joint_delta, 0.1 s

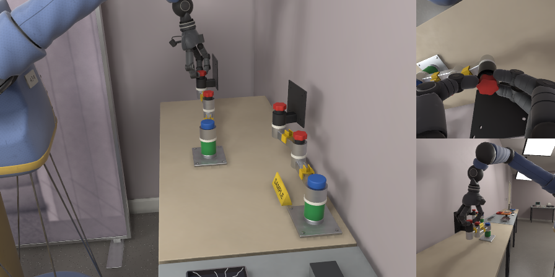R joints 124 -7 -114 94 -70 23 128, 704 216 204, 18 -13 -98, 51 86 -3, 27, tips 0 -23 158, 15 22 159, -15 29 160. Torso joints 652. Base. Camera 447 -1354 712, 16 88 -44, 98 -19 -3

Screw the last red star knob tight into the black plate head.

R500502500502501500497484t500507497i500496499m500489496
